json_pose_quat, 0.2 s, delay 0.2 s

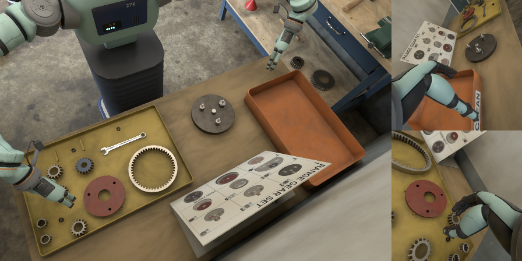R 578 -375 110, 0 0 -100, 89 46 0, 35, tips 13 15 105, 20 63 105, 6 63 106. L 437 461 178, 0 0 -100, -64 77 -1, 81, tips 13 10 103, 18 -89 104, 3 -90 105. Base. Camera 833 -184 890, -32 29 -90, 47 88 12
{"right": {"position": [0.578, -0.375, 0.110], "rotation": [0.001, -0.518, -0.855, -0.001], "gripper": 0.035, "thumb": [0.013, 0.015, 0.105], "index": [0.020, 0.063, 0.105], "middle": [0.006, 0.063, 0.106]}, "left": {"position": [0.437, 0.461, 0.178], "rotation": [0.001, -0.341, 0.940, -0.002], "gripper": 0.081, "thumb": [0.013, 0.010, 0.103], "index": [0.018, -0.089, 0.104], "middle": [0.003, -0.090, 0.105]}, "base": [0.000, 0.000, 0.000]}

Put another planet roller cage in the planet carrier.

{"right": {"position": [0.594, -0.470, 0.105], "rotation": [-0.003, -0.504, -0.864, 0.003]}, "left": {"position": [0.437, 0.460, 0.178]}}
